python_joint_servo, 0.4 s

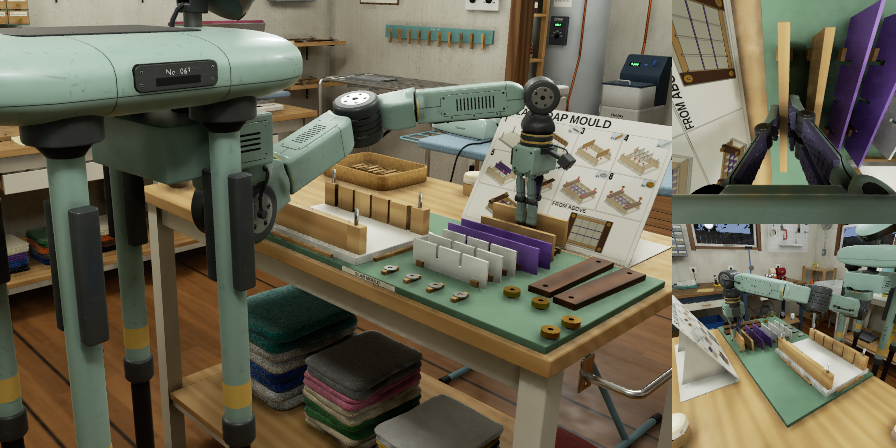R joints -9 108 90 65 74 97 39, 796 -257 922, 1 0 -100, -100 9 -1, 9. Torso joints 584. Base. Camera -531 -917 1354, 71 64 -31, 67 -74 1
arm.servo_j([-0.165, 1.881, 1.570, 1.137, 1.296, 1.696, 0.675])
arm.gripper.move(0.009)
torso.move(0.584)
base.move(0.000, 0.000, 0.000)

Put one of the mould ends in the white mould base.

arm.servo_j([-0.321, 1.985, 1.490, 1.255, 1.205, 1.764, 0.483])
arm.gripper.move(0.000)
